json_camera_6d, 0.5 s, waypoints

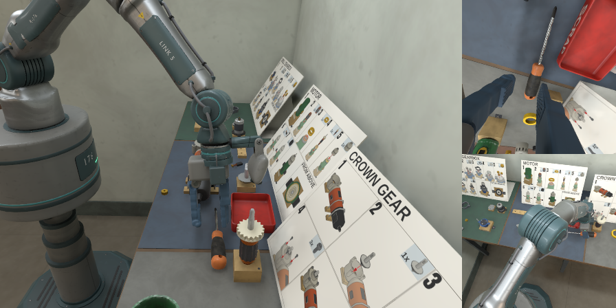R -22 147 636, 6 97 24, 100 -7 5, 43. Base. Camera 513, 4 -88 -48
{"arm": {"position": [-0.022, 0.147, 0.636], "rotation": [-0.064, -0.236, 0.970, 0.996, -0.073, 0.048], "gripper": 0.043}, "base": [0.000, 0.000, 0.000]}

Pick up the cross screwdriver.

{"arm": {"position": [-0.015, 0.161, 0.636], "rotation": [-0.064, -0.231, 0.971, 0.995, -0.083, 0.046], "gripper": 0.044}, "base": [0.000, 0.000, 0.000]}
